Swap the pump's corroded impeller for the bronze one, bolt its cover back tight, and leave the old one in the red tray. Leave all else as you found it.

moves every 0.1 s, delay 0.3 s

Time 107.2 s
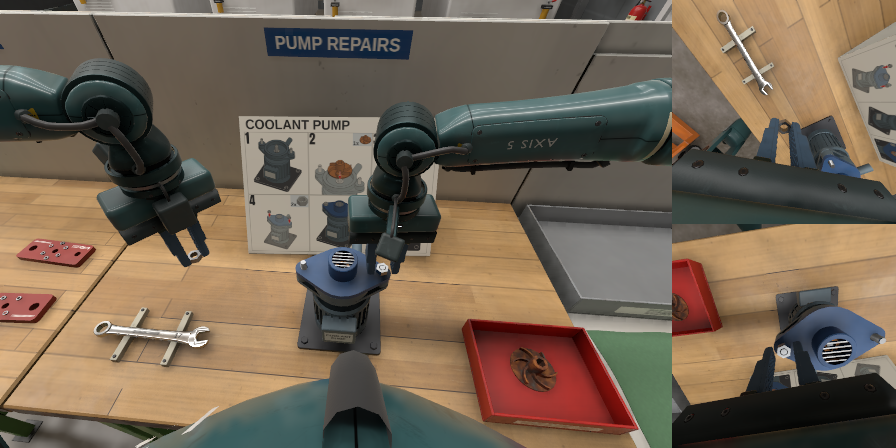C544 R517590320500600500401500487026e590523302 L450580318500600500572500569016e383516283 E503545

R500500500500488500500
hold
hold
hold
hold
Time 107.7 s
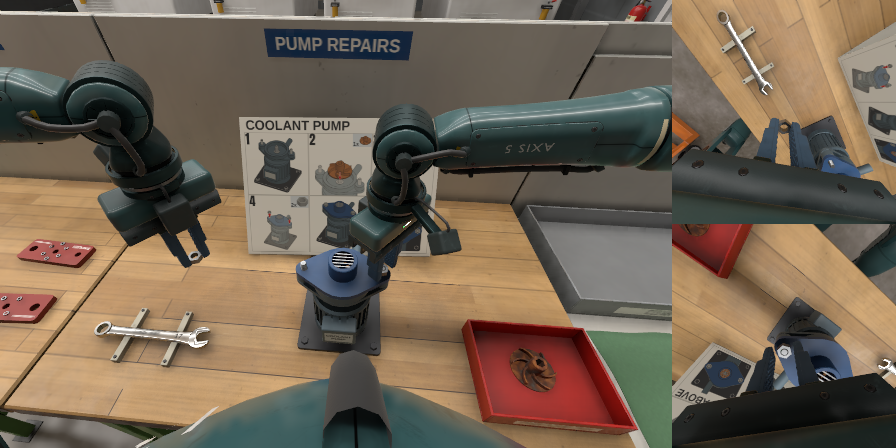C544 R517591320500600500428500430026e590525302 L450580318500600500572500569016e383516283 E503545

hold
hold
hold
hold
R501500500500507500500
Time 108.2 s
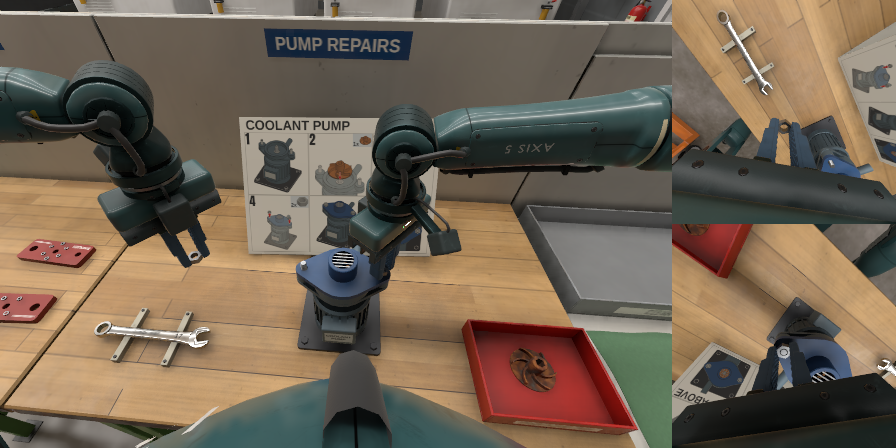C544 R517591319500600500428500430016e590525302 L450580318500600500572500569016e383516283 E503545

R501500500500518500500
R501500500500533500500
R500500500500547500500e499493499
R500500500500556499500
R500500500500559499500
R500500500501559499500
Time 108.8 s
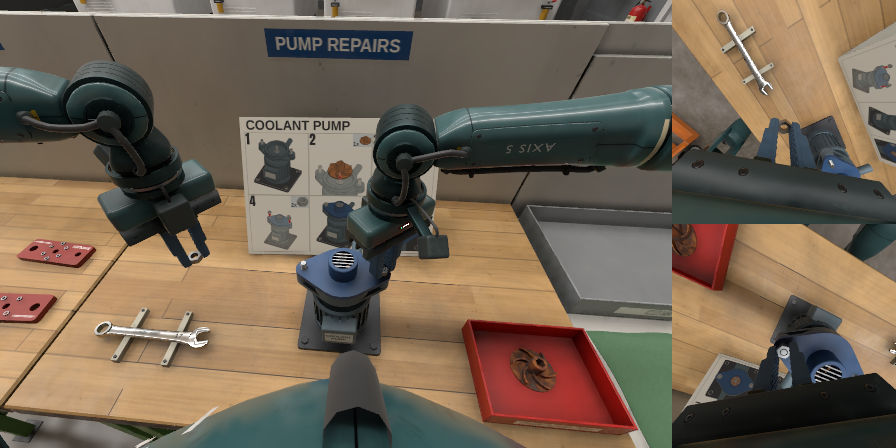C544 R517591319500600500412500452016e590525302 L450580318500600500572500569016e383516283 E503545

R500500500501558499500
R500500500500558500500e498493499
R500500500500559500500
R500500500500559499500
R500500501501559499500
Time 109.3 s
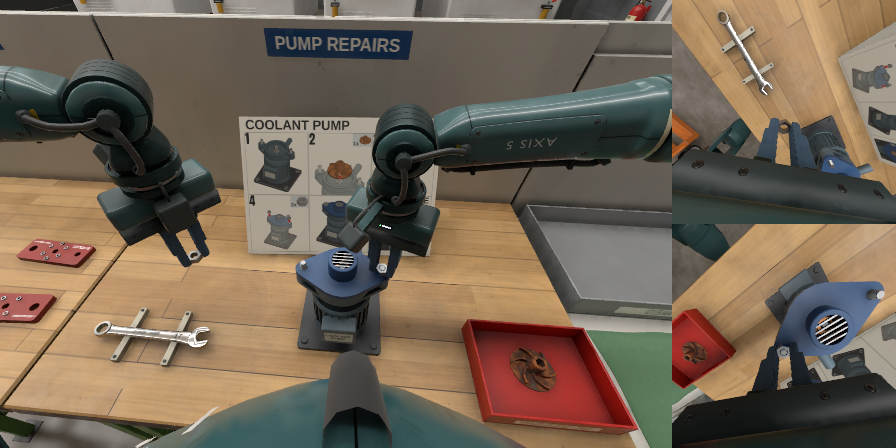C544 R517590319500600500415500553016e589522302 L450580318500600500572500569016e383516283 E503545

R499500501501559499500e498491499
R499500501501559500500
R499500501501559500500
R500500501501559499500
R500500501501559499500e496490499
